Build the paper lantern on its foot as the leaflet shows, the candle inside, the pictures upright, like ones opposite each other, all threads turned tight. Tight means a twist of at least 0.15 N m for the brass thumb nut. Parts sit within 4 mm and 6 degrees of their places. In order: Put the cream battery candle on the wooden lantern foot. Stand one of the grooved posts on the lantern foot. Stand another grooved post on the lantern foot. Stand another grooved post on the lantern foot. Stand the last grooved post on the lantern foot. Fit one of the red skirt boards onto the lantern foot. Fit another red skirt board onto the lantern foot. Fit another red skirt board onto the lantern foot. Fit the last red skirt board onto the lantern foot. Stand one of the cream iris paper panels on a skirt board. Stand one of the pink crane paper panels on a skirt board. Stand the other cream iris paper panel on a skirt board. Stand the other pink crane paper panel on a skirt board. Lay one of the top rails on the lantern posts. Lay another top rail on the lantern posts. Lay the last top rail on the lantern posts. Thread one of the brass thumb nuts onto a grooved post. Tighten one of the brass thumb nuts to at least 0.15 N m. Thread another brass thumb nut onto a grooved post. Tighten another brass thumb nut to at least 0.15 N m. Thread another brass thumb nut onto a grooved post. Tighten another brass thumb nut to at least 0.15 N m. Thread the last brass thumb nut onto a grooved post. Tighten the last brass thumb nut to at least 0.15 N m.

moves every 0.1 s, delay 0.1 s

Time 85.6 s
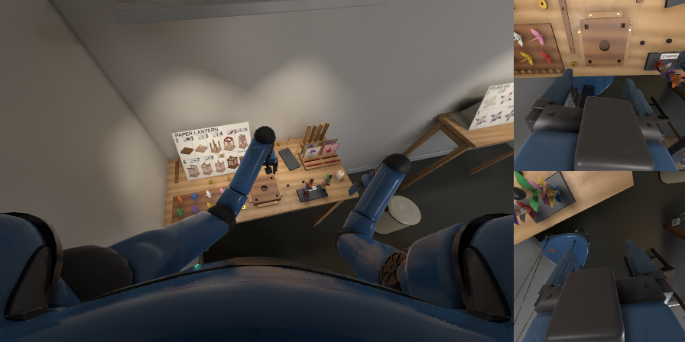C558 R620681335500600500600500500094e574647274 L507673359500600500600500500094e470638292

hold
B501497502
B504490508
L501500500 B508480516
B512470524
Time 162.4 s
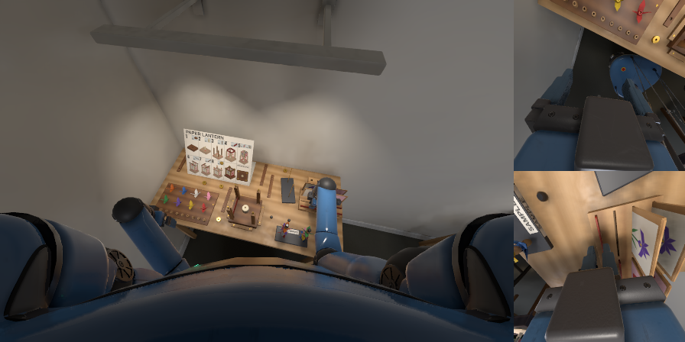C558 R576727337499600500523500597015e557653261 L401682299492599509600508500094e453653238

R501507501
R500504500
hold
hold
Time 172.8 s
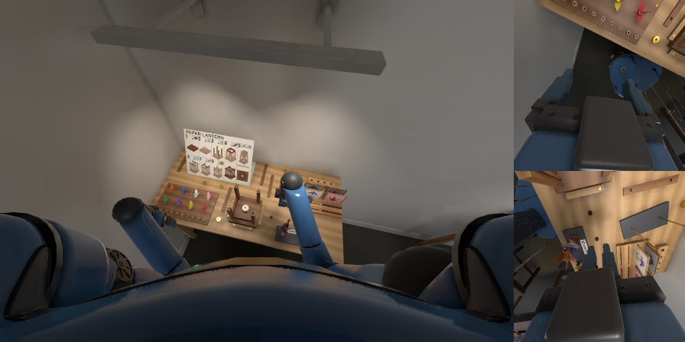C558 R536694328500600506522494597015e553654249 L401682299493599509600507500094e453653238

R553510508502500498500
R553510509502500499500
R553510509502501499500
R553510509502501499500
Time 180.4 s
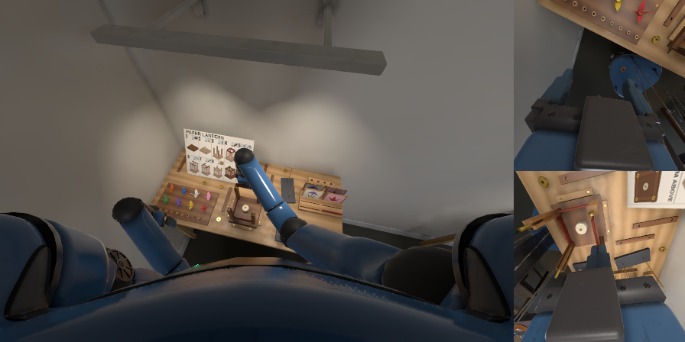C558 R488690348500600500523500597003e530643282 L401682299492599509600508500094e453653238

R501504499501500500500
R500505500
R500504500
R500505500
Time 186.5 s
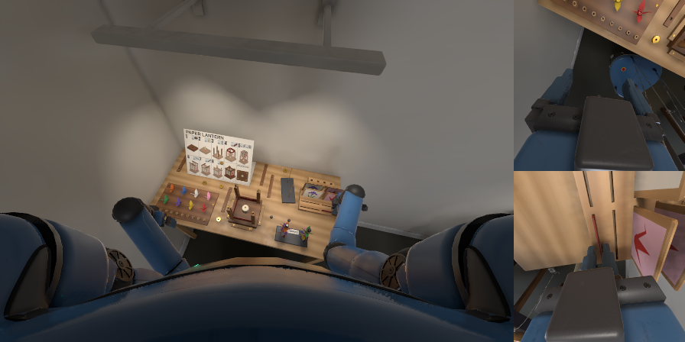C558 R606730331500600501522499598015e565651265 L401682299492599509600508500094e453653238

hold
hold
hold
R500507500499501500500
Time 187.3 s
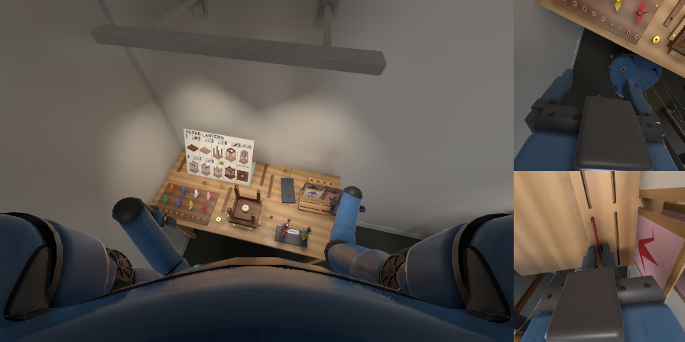C558 R606736331500600500523500597015e566651267 L401682299492599509600508500094e453653238

R500501500
hold
R499500499500500500485
hold
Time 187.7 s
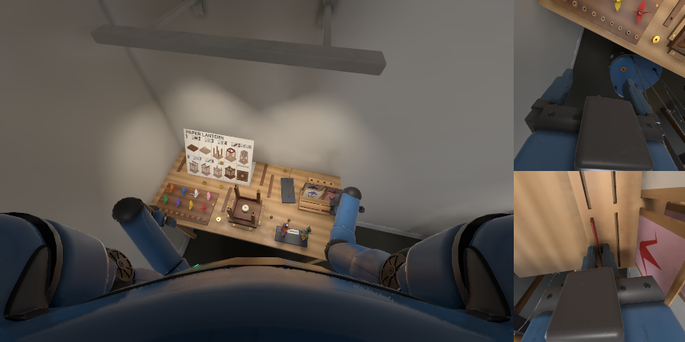C558 R606736331500600500523500597015e567651267 L401682299492599509600508500094e453653238

hold
hold
hold
hold
R501490500
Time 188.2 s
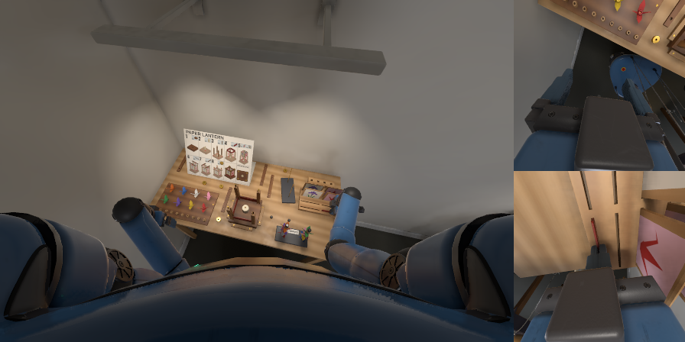C558 R606736331500600500523500597003e566651267 L401682299492599509600508500094e453653238

R499480500
R492471500500503500500
R483466500500507500500
R471470500500512500500
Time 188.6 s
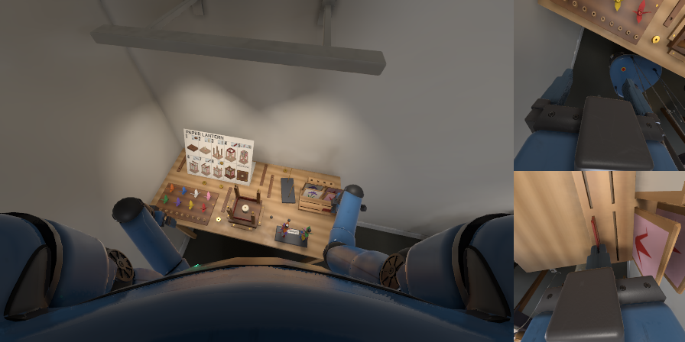C558 R603727331500600500526500597003e563652262 L401682299492599508600508500094e453653238

R461478499499516501500
R457482500499518501500
R456482500500519500500
R456482500500519500500
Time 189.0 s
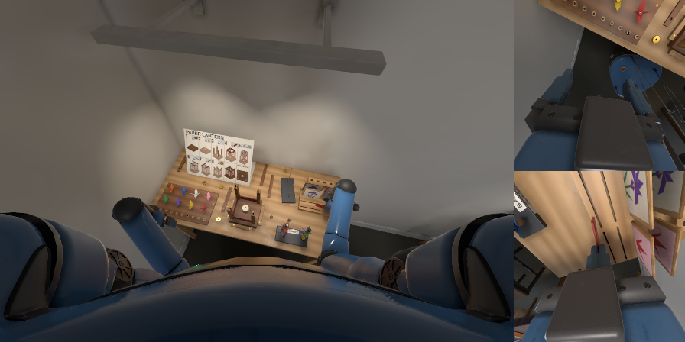C558 R587716331501600500548500588003e557653256 L401682299492599508600508500094e453653238

R456482500500518501500
R457482500500518501500
R457481500500518501500
R456481499500518501500
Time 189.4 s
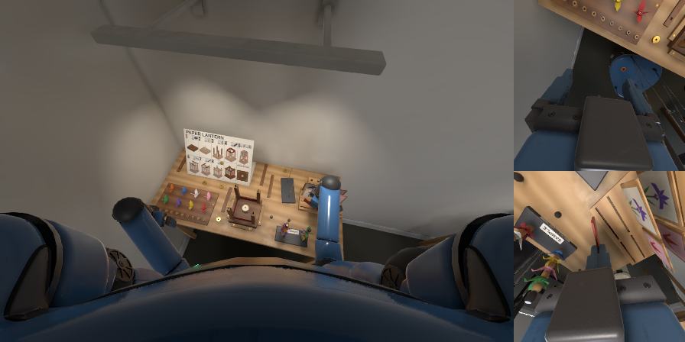C558 R568708331501600500571499571003e554654252 L401682299492599508600508500094e453653238

R456482499499519501500
R456482500499519501500
R456482501500518501500
R456482500500518500500
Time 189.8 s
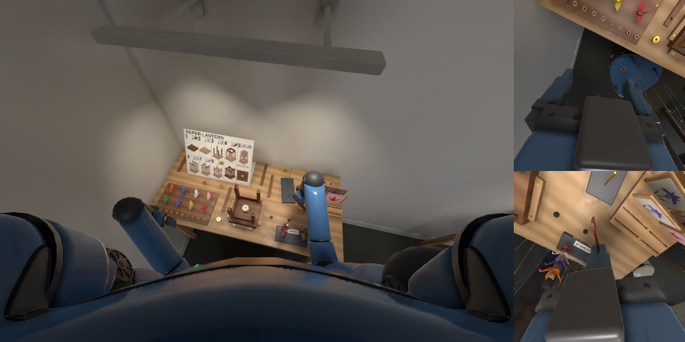C558 R549700331500600500588500548003e553654252 L401682299492599508600508500094e453653238

R456481500500518500500
R456481500500518501500
R457481500500519501500
R457482500500519501500
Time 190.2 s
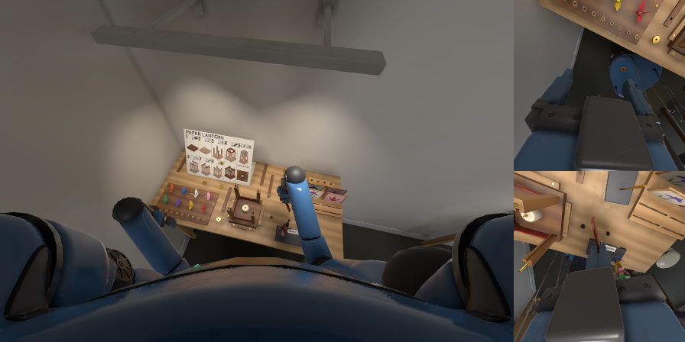C558 R530692331501600500597499523003e550653257 L401682299492599509600508500094e453653238

R457482500501518502500
R458482499503517503500
R459483499504517504500
R461487499503516503500
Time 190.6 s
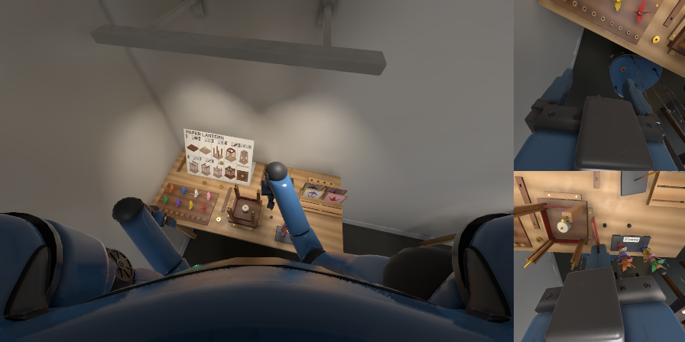C558 R511684330498600504600502495003e545652261 L401682299492599508600508500094e453653237

R466493500500514502500
R478504501497509500500
R490514501495504498500
R497517501496501498500
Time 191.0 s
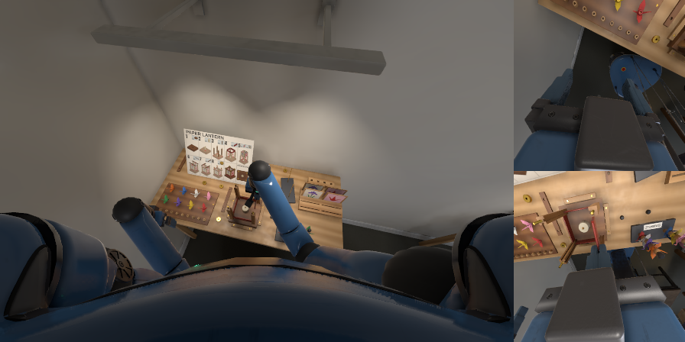C558 R499683331498600503597502478003e541651266 L401682299492599509600508500094e453653238

R500515501498500499500
R501510500
R501506499
R500504499
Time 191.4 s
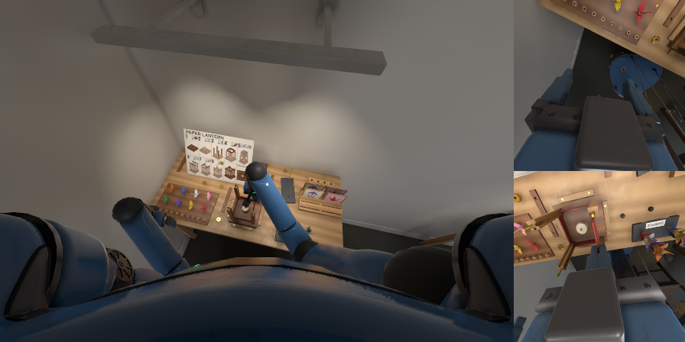C558 R499689331500600500597500477003e541651266 L401682299492599508600508500094e453653238

hold
hold
hold
R500502499
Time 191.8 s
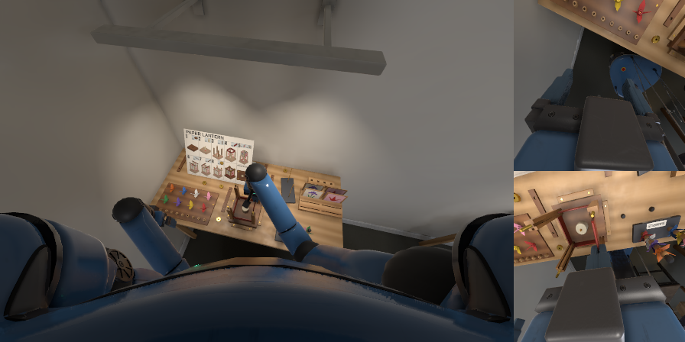C558 R499690331500600500597500478003e541651266 L401682299492599509600508500094e453653238

R500504499
R500504499
R500504499
R500505500
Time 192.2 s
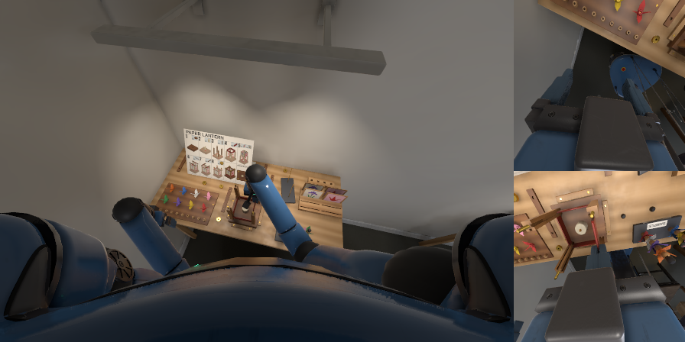C558 R498692330500600500597500478003e541651265 L401682299492599509600508500094e453653238

R500505500
R500504500
R500504500
hold
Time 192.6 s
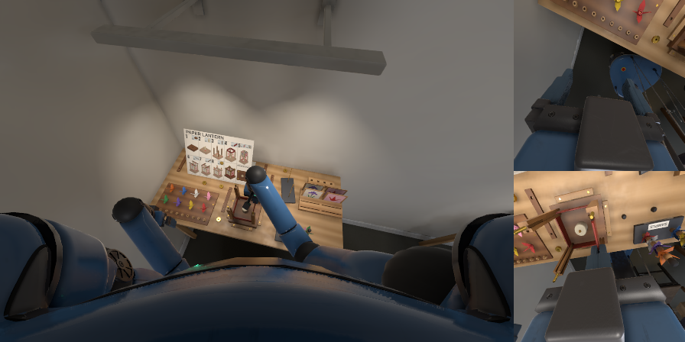C558 R498694330500600500597500478003e541651265 L401682299492599509600508500094e453653238

hold
hold
R500510500
R500522500
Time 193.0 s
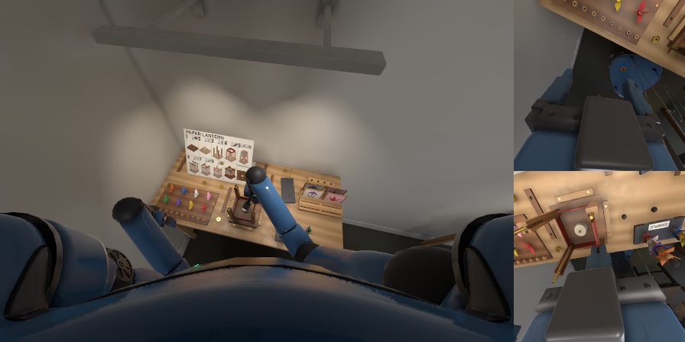C558 R498696330500600500597500478003e541651265 L401682299492599509600508500094e453653238

R500530499
R500534500
R500537500
R500537500
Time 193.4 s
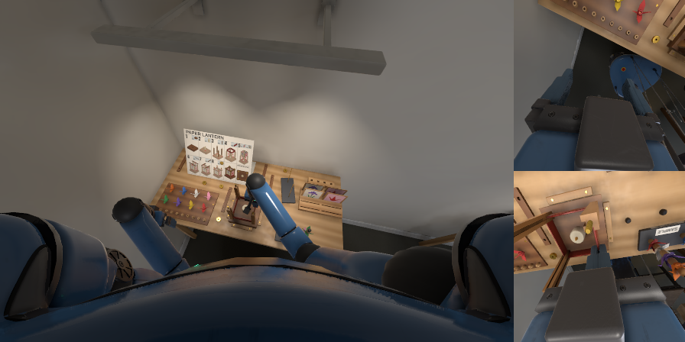C558 R498711330500600499597500478003e542652264 L401682299492599509600508500094e453653238

R500536500
R500534500
R500528500
R500520500
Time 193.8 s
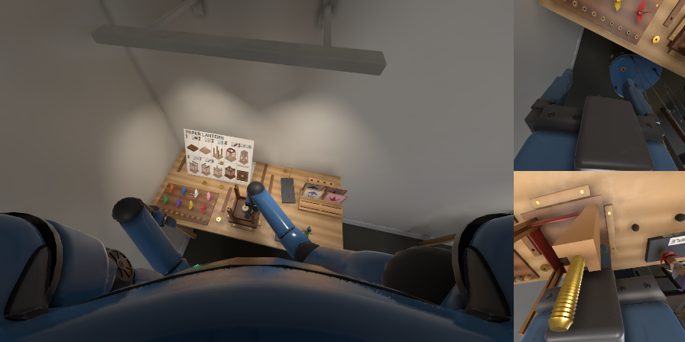C558 R498726330500600499597500478003e541651265 L401682299492599509600508500094e453653238

R501513499
R501508499500500500512
R500504500
hold
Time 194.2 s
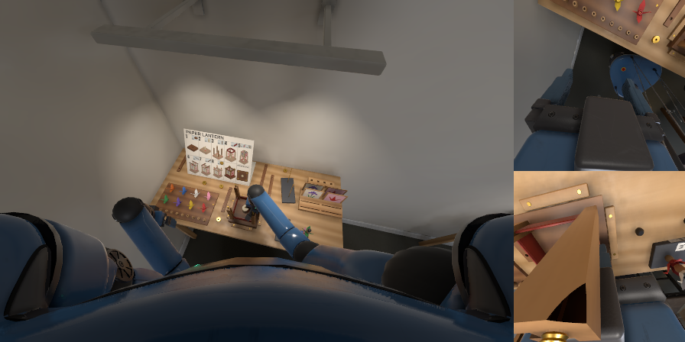C558 R498730330500600500597500477010e541651266 L401682299492599509600508500094e453653238

hold
hold
hold
hold
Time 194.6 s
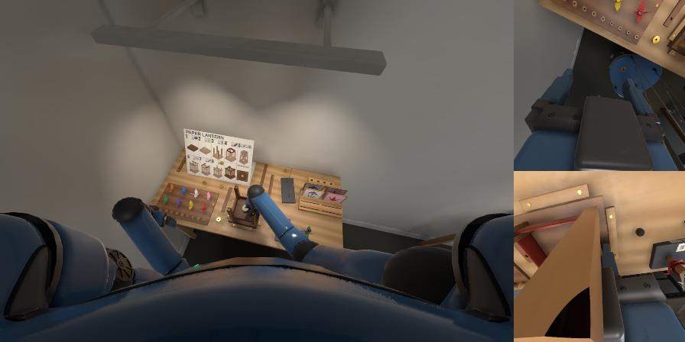C558 R498730330500600500597500478015e541651265 L401682299492599508600508500094e453653237

R500488499500500500503
R500475499
R500462500
R502454500500499500500
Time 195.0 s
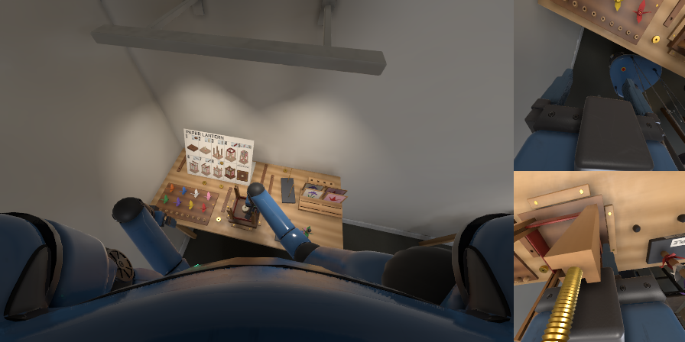C558 R498720330500600500597500478018e542652264 L401682299492599509600508500094e453653238

R512458500500494500500
R524470499500488500500
R533484499499484499500
R537495499499482499500
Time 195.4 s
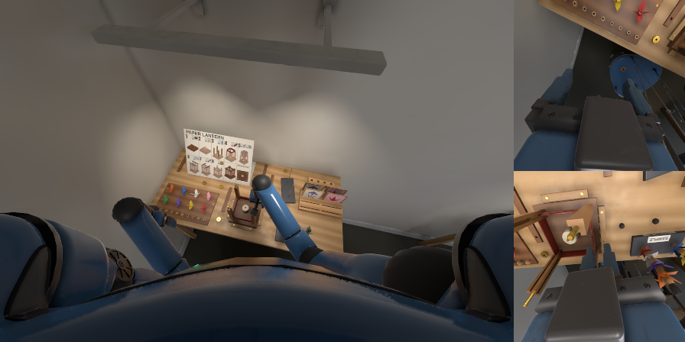C558 R508706330500600500600500493018e546653260 L401682299493599509600507500094e453653238

R538499500500481500500
R537499501500481500500
R536499502500481499500
R536499503500481499500
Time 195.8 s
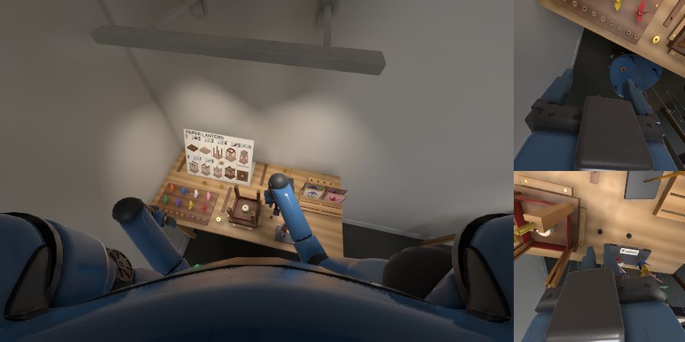C558 R524706330500600500598501522018e550654255 L401682299492599509600508500094e453653238

R536499504500481500500
R535499506500481500500
R535499508500481499500
R534498510501481499500
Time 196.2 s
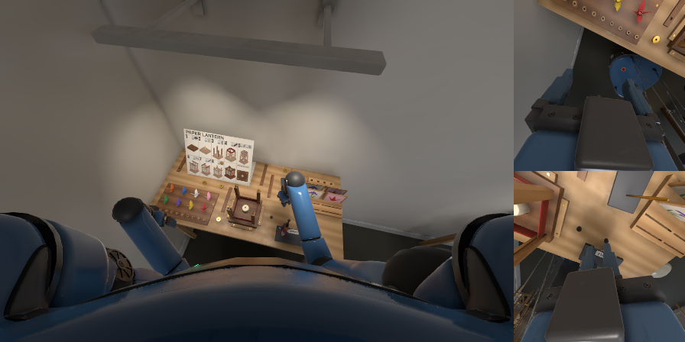C558 R540705333499600499587501549018e552654255 L401682299493599509600508500094e453653238

R533499511500481499500
R533499513500481499500
R533498515500481500500
R532498517500481500500
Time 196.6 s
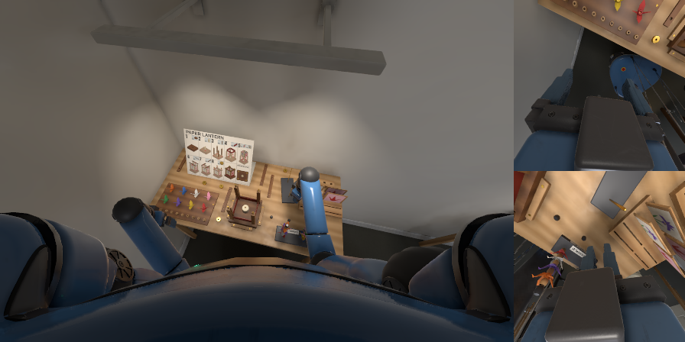C558 R555705339499600499569501572018e554653259 L401682299493599509600507500094e453653238

R531499518501481499500
R531499518501481499500
R531498520500481500500
R530498521500481500500
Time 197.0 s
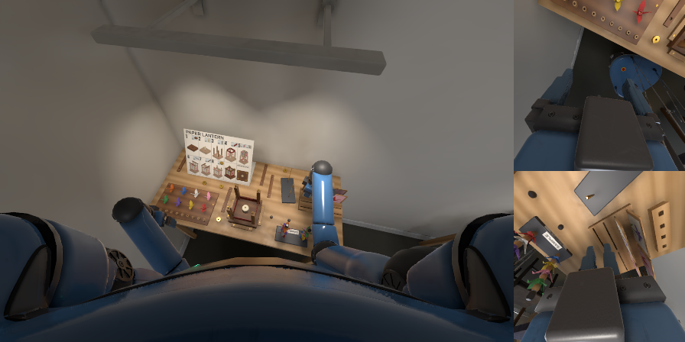C558 R568704347499600500545500589018e557651268 L401682299492599509600508500094e453653238

R529500521500482499500
R525504519500484499500
R516509513501490500500
R508514506501495500500
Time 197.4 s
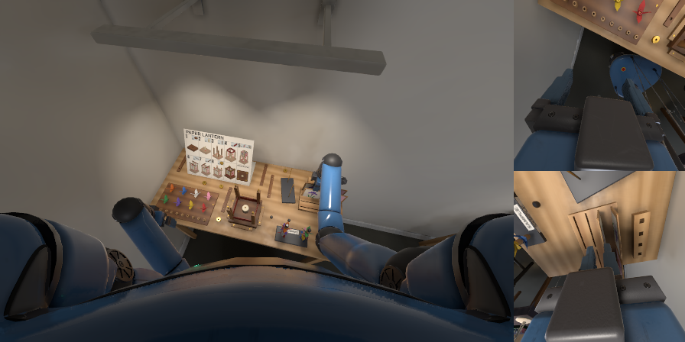C558 R579706355500600500524500597018e561648277 L401682299492599509600508500094e453653237

R503512501
R501507500
R500504500
hold
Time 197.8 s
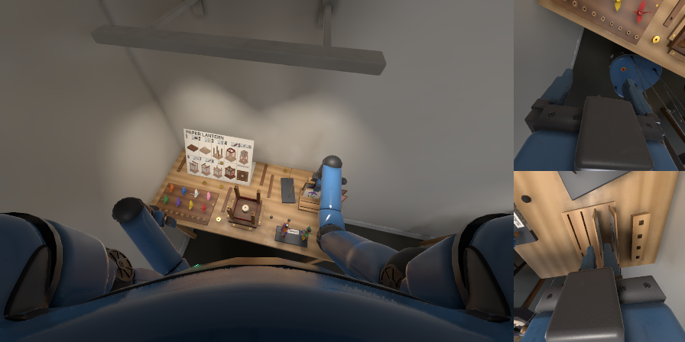C558 R580711355500600500522500598018e561648278 L401682299492599509600508500094e453653238

hold
hold
R499510499
R499520499
R499527499
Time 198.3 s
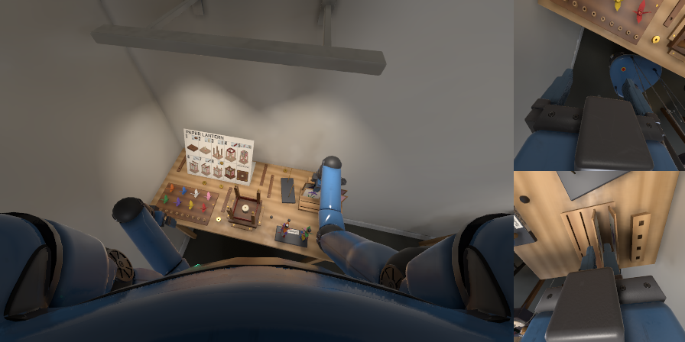C558 R579714355500600500522500598018e561648278 L401682299492599509600508500094e453653238

R500530500
R500530500
R500526500
R500520499
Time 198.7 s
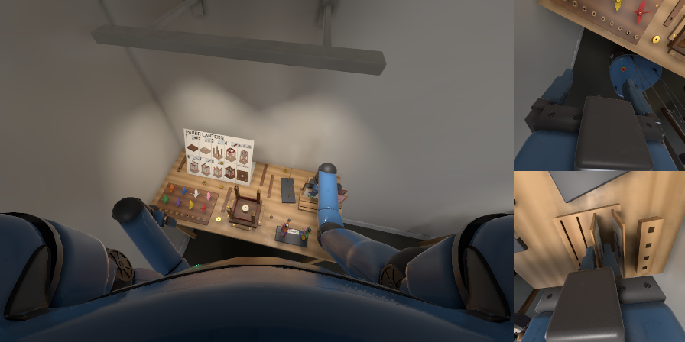C558 R579727355500600500522500598018e562647280 L401682299492599509600508500094e453653238

R500514499
R500507500
R500501500
hold
